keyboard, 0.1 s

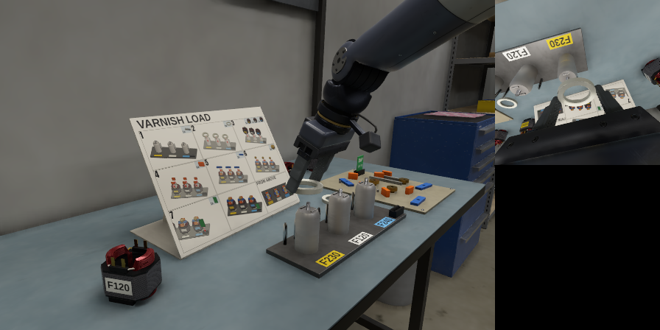R 108 183 601, -30 91 27, -68 -1 -73, 69. Base. Camera 331, 0 25 97, 100 0 0

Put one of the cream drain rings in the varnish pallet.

> d3 f3 w3 e1 x14
